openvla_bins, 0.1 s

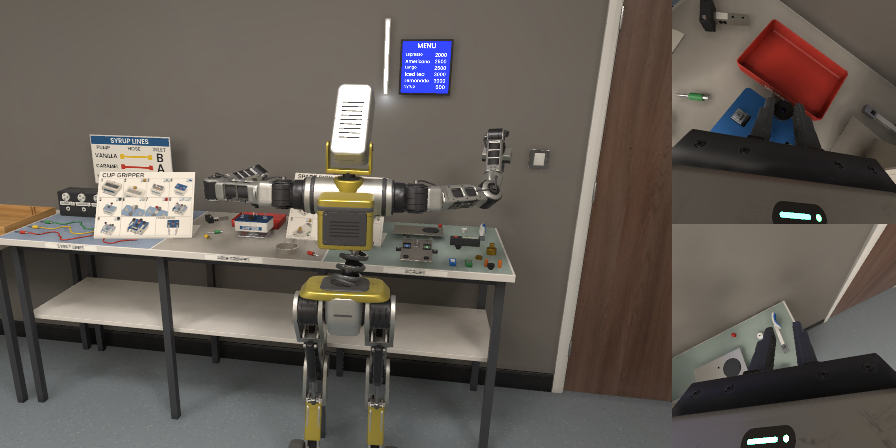R 675 -230 2194, 29 51 81, 90 13 -41, 24. L -354 -97 2350, -17 53 83, 97 -6 24, 26. Base. Camera 1591, 1 -96 -29

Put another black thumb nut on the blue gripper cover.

128 128 128 128 128 128 56 128 131 129 128 128 128 36 128 128 128
